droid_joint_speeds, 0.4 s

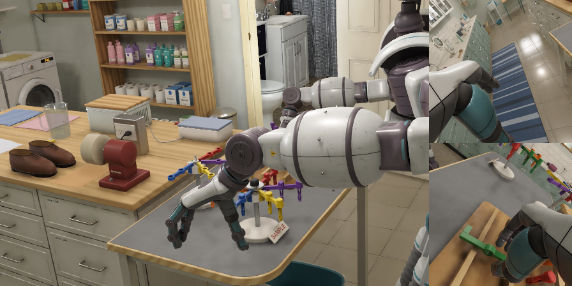R joints 15 61 -10 87 97 -76 -83, 522 -525 54, 3 -1 -100, 20 98 -1, 30, tips 21 33 153, 29 83 155, 6 83 154. L joints 84 113 -80 123 84 -46 15, 423 601 335, 0 0 -100, -100 0 0, 119, tips 21 14 152, 30 -130 154, 6 -130 154. Torso joints 554. Base. Camera 2 1582 952, 35 -87 -35, -94 -33 -9

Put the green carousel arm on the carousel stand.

[0.00, -0.01, -0.01, -0.02, -0.01, 0.01, -0.02, 0.77, 0.001, 0.008, 0.000, 0.000, -0.005, 0.000, -0.002, -0.005, -0.001, 0.00, 0.00, 0.00, 0.00, 0.00, 0.00, 0.00, 0.00, 0.000, 0.000, 0.000, 0.000, 0.000, 0.000, 0.000, 0.000, 0.000, 0.000, 0.000, 0.000, 0.000]
